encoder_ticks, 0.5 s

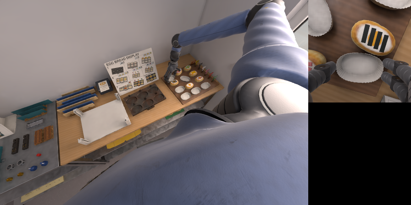R joints 89 64 -120 96 -59 -4 16, 669 -562 44, 0 0 -100, -25 97 0, 92, tips 0 -59 177, 15 56 178, -15 56 178. Torso joints 900. Base. Head -31 60. Camera 114 -44 848, 43 -25 -87, -51 -86 0
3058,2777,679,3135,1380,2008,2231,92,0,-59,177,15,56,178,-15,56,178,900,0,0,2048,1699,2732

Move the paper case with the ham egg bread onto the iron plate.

3086,2790,697,3167,1334,2009,2254,78,0,-55,177,15,55,178,-15,54,178,900,0,0,2048,1699,2732
